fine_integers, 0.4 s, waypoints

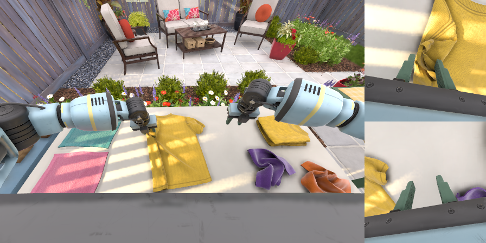R 529 -248 895, 19 0 -98, -7 -100 -1, 45. L 527 174 819, 18 0 -98, 15 -99 3, 42. Base. Head 0 52. Camera 161 0 1362, 62 0 -78, 0 -100 0
52865,-24820,89489,-31199,1110,-2919,4473,52741,17371,81865,31045,2432,2782,4153,0,0,0,-13,8990

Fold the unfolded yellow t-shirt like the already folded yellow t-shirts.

52866,-24817,89478,-31198,1108,-2916,4473,52738,17320,81253,31034,2426,2786,4153,0,-14,0,13,8983
